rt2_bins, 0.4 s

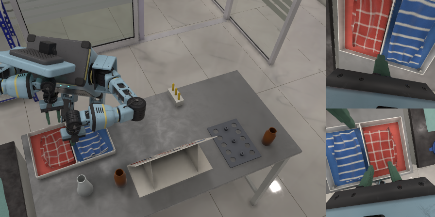R 384 48 1021, 38 4 -92, 52 -84 18, 40. L 480 173 988, 2 -20 -98, -51 84 -18, 0. Base. Camera 1259 688 2361, -62 -5 -79, -13 99 4

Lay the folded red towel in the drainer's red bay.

0 128 128 128 128 128 128 162 100 181 95 128 128 128 255 128 128 128
